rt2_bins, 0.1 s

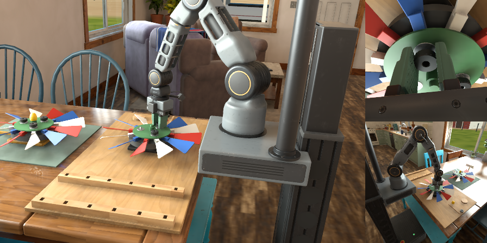R 383 -163 854, 1 -1 -100, -83 55 -1, 25. Base. Camera 78 1111 1353, 15 -92 -35, -98 -18 4

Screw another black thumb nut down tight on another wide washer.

0 128 128 128 129 128 86 255 128 128 128
